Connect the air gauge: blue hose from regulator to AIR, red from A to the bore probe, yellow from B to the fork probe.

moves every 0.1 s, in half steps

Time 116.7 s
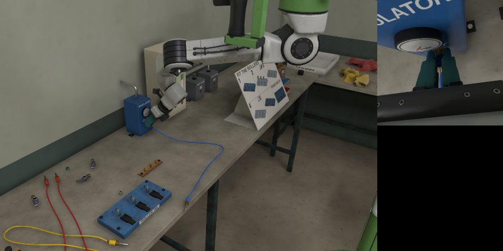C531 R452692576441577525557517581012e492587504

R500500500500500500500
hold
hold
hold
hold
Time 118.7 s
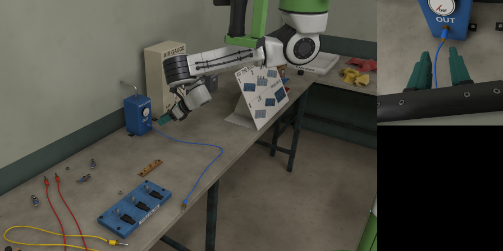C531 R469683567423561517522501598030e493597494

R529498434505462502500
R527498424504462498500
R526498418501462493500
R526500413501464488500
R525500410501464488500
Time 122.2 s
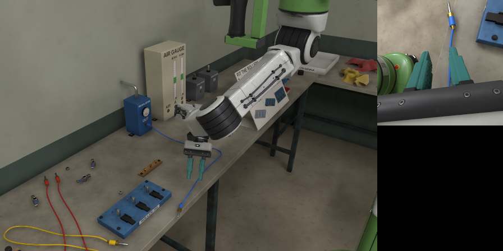C531 R505689471488577438402500519030e520606434

hold
hold
hold
hold
hold
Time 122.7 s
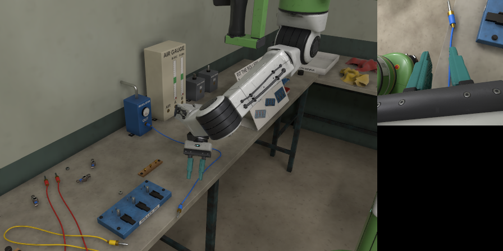C531 R505689471488577438402500519030e520606434

hold
hold
hold
hold
hold
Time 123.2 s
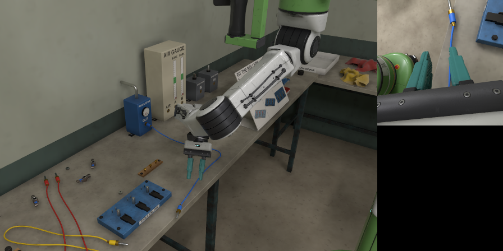C531 R505689471488577438402500519030e520606434

hold
hold
hold
hold
hold
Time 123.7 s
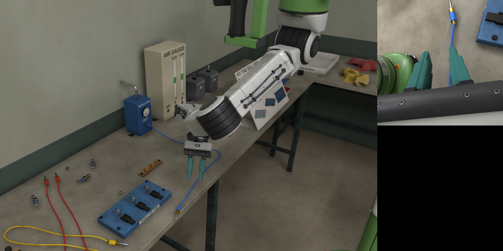C531 R505689471488577438402500519030e520606434

hold
hold
hold
hold
hold
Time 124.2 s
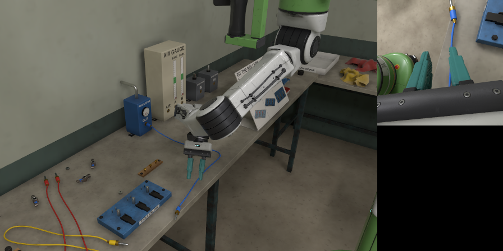C531 R505689471488577438402500519030e520606434

hold
hold
hold
hold
R498500496
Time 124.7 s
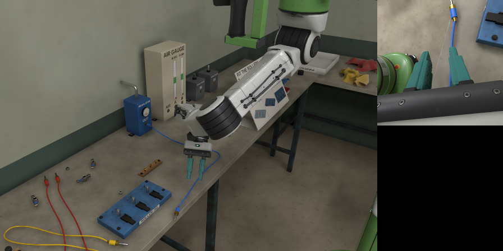C531 R505689471488577438402500519030e520606434

R487502482500498500500
R475504463500496500500
R464508444500496500500
R457512434500494500500
R459524433
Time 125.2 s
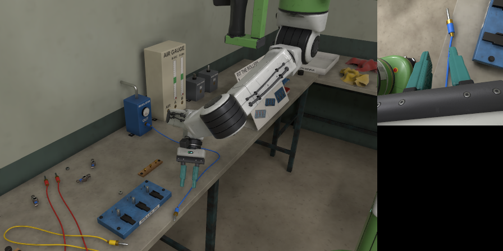C531 R498691461490577437401500516030e523603429

R465534443501496502500
R481542463
R494542481
R500536489
R499528492
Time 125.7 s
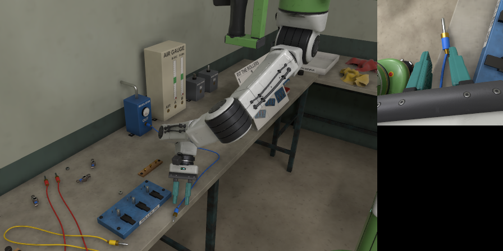C531 R493701452491577437401500514030e525605428

R499516494
hold
hold
R501498502500500500470
hold
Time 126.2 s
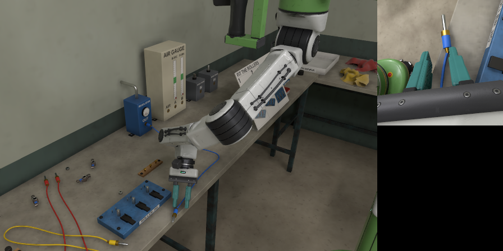C531 R493703451491577437401500514030e526606428

R500500500
hold
hold
hold
hold
